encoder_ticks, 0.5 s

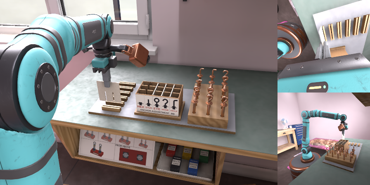R joints -8 5 98 0 77 103, 702 86 140, 0 0 -100, 100 -9 0, 2. Base. Camera -90 -241 613, 82 21 -53, 21 -98 -6
1961,2108,3162,2049,2922,3215,2,0,0,2048

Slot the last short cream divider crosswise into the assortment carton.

2016,2110,3075,2048,3004,2746,0,0,0,2048
